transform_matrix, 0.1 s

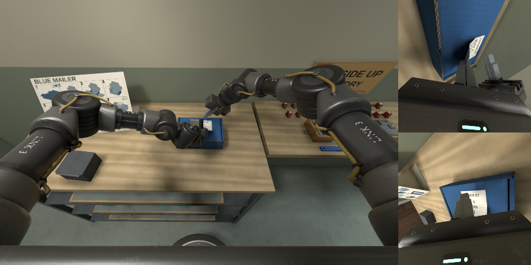R 698 -34 123, 18 52 -83, -2 -84 -54, 0. L 608 -22 114, 66 -36 -66, 71 -2 71, 0. Base. Head 0 52. Camera 126 0 712, 62 0 -79, 0 -100 0
right matrix: 0.983 -0.024 0.181 0.698 -0.117 -0.844 0.523 -0.034 0.140 -0.535 -0.833 0.123; gripper: 0.000
left matrix: 0.267 0.707 0.655 0.608 0.933 -0.018 -0.361 -0.022 -0.243 0.707 -0.664 0.114; gripper: 0.000
base: 0.000 0.000 0.000
head: 0.001 0.907

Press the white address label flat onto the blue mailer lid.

right matrix: 0.983 -0.022 0.181 0.698 -0.115 -0.844 0.523 -0.025 0.141 -0.535 -0.833 0.119; gripper: 0.004
left matrix: 0.267 0.708 0.654 0.607 0.932 -0.019 -0.361 -0.022 -0.243 0.706 -0.665 0.110
